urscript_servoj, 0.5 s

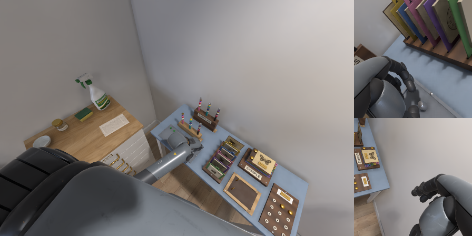R joints 62 138 -79 68 -43 86 112, 253 -682 1361, -25 -12 -96, 93 24 -28, 96, tips 17 -13 122, 29 106 123, 6 107 125, -18 107 121. L joints -9 11 -35 103 10 -52 -10, 433 45 833, 1 0 -100, -76 66 0, 11, tips 17 -27 107, 26 -66 109, 6 -44 75, -13 -40 66. Torso joints 812. Base. Head 22 53. Camera 119 27 1559, 56 23 -80, 37 -93 0
servoj([1.0764, 2.4115, -1.3780, 1.1851, -0.7495, 1.5041, 1.9561]) # right
rq_move(0) # right
set_thumb([0.017, -0.013, 0.122]) # right
set_index([0.029, 0.106, 0.123]) # right
set_middle([0.006, 0.107, 0.125]) # right
set_ring([-0.018, 0.107, 0.121]) # right
servoj([-0.1625, 0.1858, -0.6056, 1.7906, 0.1659, -0.9112, -0.1727]) # left
rq_move(226) # left
set_thumb([0.017, -0.027, 0.107]) # left
set_index([0.026, -0.066, 0.109]) # left
set_middle([0.006, -0.044, 0.075]) # left
set_ring([-0.013, -0.040, 0.066]) # left
set_torso([0.812])
set_base([0.000, 0.000, 0.0000])
set_head([0.3814, 0.9225])

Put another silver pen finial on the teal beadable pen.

servoj([1.0758, 2.4097, -1.3769, 1.1818, -0.7494, 1.5062, 1.9556]) # right
set_index([0.029, 0.106, 0.124]) # right
servoj([-0.1491, 0.1910, -0.6194, 1.7499, 0.1545, -0.8848, -0.1551]) # left
rq_move(227) # left
set_base([0.000, 0.000, -0.0004])
set_head([0.3801, 0.9225])
